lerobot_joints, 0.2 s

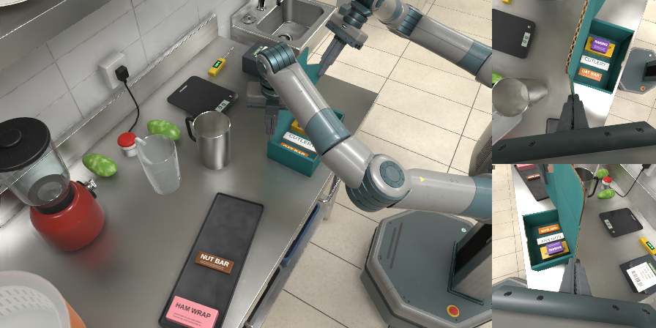R joints 92 23 -55 95 -95 93 13, 671 -17 174, 32 45 -83, 83 -56 1, 2. L joints 114 35 -90 63 -73 104 -39, 714 294 184, 6 -13 -99, -94 -33 -1, 2. Torso joints 546. Base. Camera 459 981 968, 27 -55 -79, -91 -42 -1
{"right_j1.pos": 91.8, "right_j2.pos": 23.3, "right_j3.pos": -54.5, "right_j4.pos": 94.5, "right_j5.pos": -95.2, "right_j6.pos": 93.5, "right_j7.pos": 13.4, "right_grip.pos": 2, "left_j1.pos": 114.3, "left_j2.pos": 34.9, "left_j3.pos": -89.6, "left_j4.pos": 63.0, "left_j5.pos": -73.4, "left_j6.pos": 104.4, "left_j7.pos": -38.8, "left_grip.pos": 2, "t1.pos": 546.3, "forward.pos": 0.0, "left.pos": 0.0, "turn_left.pos": 0.0}

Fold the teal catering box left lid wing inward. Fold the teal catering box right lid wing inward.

{"right_j1.pos": 93.3, "right_j2.pos": 22.1, "right_j3.pos": -56.8, "right_j4.pos": 99.6, "right_j5.pos": -100.3, "right_j6.pos": 95.3, "right_j7.pos": 30.7, "right_grip.pos": 2, "left_j1.pos": 115.1, "left_j2.pos": 36.5, "left_j3.pos": -90.4, "left_j4.pos": 68.1, "left_j5.pos": -73.0, "left_j6.pos": 102.7, "left_j7.pos": -23.2, "left_grip.pos": 2, "t1.pos": 546.5, "forward.pos": 0.0, "left.pos": 0.1, "turn_left.pos": 0.0}
